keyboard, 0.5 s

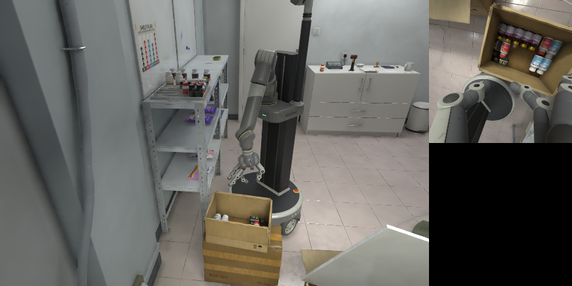R 189 856 1215, 16 99 1, -99 16 -2, 41, tips 0 -33 176, 30 122 159, 0 31 179, -30 124 157. Base. Camera 1577, -1 46 89, 100 3 0

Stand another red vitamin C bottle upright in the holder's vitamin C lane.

> d23 f119 s23 i1 e6 l3
